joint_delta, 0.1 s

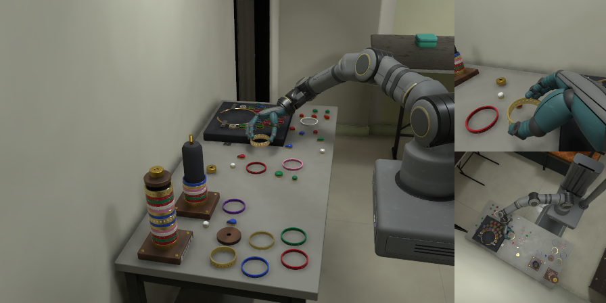R joints 62 76 19 50 45 71 -62, 499 -285 58, 9 74 -67, 99 -3 10, 50, tips 13 7 105, 17 65 105, 3 74 105. Torso joints 538. Base. Camera 262 980 709, 23 -85 -48, -97 -24 -4

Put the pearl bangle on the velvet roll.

R483400518590499496521485t500507500i500500500m500494499 B500500500
